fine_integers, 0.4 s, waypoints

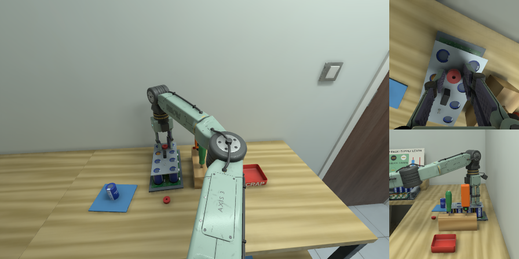R 859 -49 101, 0 0 -100, 22 -98 0, 36. Base. Camera 243 -24 553, 82 -23 -52, -27 -96 0
85866,-4928,10114,-31223,-3415,-58,3569,0,0,0

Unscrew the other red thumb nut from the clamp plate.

85836,-4925,10150,-31293,2768,-61,3570,-15,9,3
